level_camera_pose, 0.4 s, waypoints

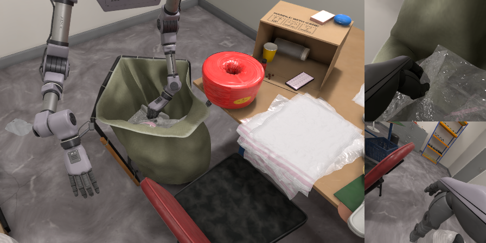R -304 944 627, 8 100 -5, 41 -8 -91, 96, tips 15 -12 123, 26 105 124, 5 106 125, -16 106 122, -40 102 103. L -133 1264 1242, -7 96 -28, 87 19 45, 0, tips 16 -47 121, 22 -60 126, 5 -60 125, -11 -55 122, -30 -55 109. Base. Camera 1746, 1 72 70, 100 -2 0
R424736407508600495541492409096t500500500i500500500m500500500r500500500l500500500 L467816560493596472587519545000t500500500i500500500m500500500r500500500l500500500 B500500500

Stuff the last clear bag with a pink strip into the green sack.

R424736407508600495540492409096 L467824561497597474588514545000t501485492i499515494m500506497r500501499l499498500 B499500500
